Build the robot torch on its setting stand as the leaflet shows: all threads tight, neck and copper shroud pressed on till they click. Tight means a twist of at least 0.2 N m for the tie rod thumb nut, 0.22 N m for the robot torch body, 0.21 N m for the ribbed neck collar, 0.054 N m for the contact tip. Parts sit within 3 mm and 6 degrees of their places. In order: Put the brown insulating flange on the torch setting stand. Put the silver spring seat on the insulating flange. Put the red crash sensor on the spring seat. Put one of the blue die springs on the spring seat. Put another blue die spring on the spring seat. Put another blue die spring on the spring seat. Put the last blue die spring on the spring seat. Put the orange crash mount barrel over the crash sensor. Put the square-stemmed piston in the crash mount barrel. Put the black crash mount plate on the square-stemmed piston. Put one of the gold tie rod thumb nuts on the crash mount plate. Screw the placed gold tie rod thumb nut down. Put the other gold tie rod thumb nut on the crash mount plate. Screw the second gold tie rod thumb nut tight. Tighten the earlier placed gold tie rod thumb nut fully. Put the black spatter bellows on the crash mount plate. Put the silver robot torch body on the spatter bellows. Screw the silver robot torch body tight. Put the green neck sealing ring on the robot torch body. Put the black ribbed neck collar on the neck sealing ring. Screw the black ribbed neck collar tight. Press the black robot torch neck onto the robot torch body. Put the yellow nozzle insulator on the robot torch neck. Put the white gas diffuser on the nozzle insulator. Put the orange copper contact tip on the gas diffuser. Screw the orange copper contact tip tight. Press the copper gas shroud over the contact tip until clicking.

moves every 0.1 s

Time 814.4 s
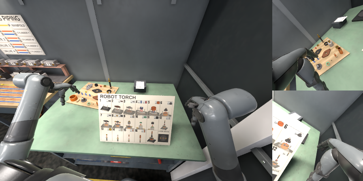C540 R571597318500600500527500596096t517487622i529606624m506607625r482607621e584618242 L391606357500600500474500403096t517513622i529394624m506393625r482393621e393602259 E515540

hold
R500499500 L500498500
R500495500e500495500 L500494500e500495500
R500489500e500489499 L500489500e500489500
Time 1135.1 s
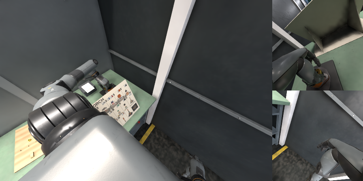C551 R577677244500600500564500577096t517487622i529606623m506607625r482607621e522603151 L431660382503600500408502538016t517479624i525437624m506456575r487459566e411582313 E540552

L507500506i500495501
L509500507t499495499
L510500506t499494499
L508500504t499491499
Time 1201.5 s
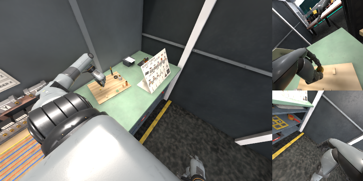C551 R577677244500600500564500577096t517487622i529606623m506607625r482607621e521603151 L426647383501600501407500538008t517471623i525438625m506455563r486457556e408582310 E540552

L500500500
hold
hold
B503500500
B509500500
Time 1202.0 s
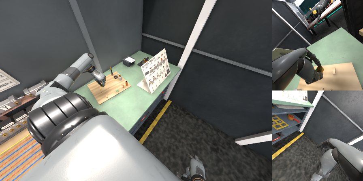C551 R577677244500600500564500577096t517487622i529606623m506607625r482607621e521603151 L426647383501600501407501538008t517471623i525438625m506455563r486457556e408582310 E540552

B516500500
B522500500
B528500500
B534500500
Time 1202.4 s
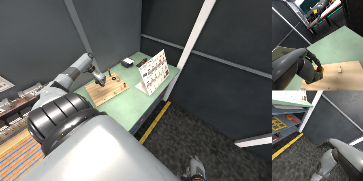C551 R577677244500600500564499577096t517487622i529606623m506607625r482607621e521603151 L426647383501600501407501538008t517471623i525438625m506455563r486457556e408582310 E540552

B539500500
B545500500
B550500500
B554500500
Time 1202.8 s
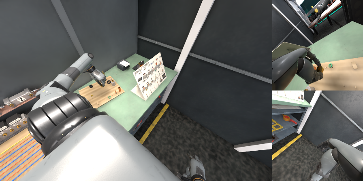C551 R577677244500600500564499577096t517487622i529606623m506607625r482607621e521603151 L426647383501600501407501538008t517471623i525438625m506455563r486457556e408582310 E540552

B558500500
B562500500
B565500500
B568500501
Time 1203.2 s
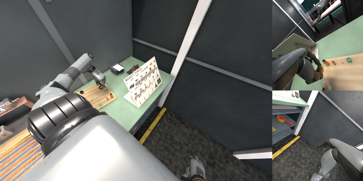C551 R577677244500600500564499577096t517487622i529606623m506607625r482607621e521603151 L426647383501600501407501538008t517471623i525438625m506455563r486457556e408582310 E540552

B569500501
B571500500
B572500500
B573500500
